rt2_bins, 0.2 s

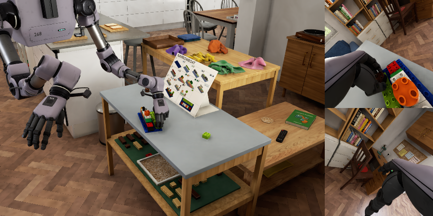R 663 -348 341, 5 -29 -96, 52 -81 27, 96, tips 15 -12 123, 26 105 124, 5 106 125, -16 106 122, -40 102 103. L 473 341 31, 0 0 -100, -85 53 0, 28, tips 16 -25 124, 22 -68 125, 5 -67 125, -12 -43 56, -28 -40 51. Base. Camera 1459 -687 869, -60 65 -46, 73 68 1

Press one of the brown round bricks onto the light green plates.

0 128 128 128 128 128 128 0 128 128 128 128 128 128 128 128 128 128 128 128 128 128 128 128 128 131 128 128 128 172 128 131 128 128 126 128 128 125 128 128 128 128 128 128 128 128 128 128
